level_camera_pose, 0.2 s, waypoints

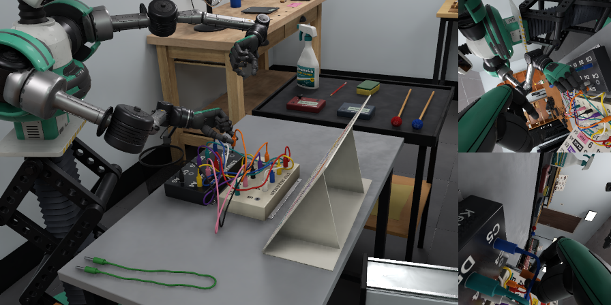R -35 644 1335, 76 44 -48, 55 -3 83, 2, tips 15 34 125, 16 58 126, 7 45 62, -10 43 56, -22 42 50. L 26 476 1451, 24 43 -87, 96 1 27, 8, tips 15 -30 124, 15 -63 125, 6 -43 74, -10 -40 66, -22 -39 59. Base. Camera 1550, -3 46 89, 100 7 0
R491661584576544452555497583002t500500500i500500500m500500500r500500500l500500500 L506619613524543413596501527008t500500500i500500500m500500500r500500500l500500500 B500500500

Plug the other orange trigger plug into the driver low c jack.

R491664584575545452555497583000t501516495i502486495l501499501 L506619612524543413596501527009i500500501r500499498l501499499 B500501500
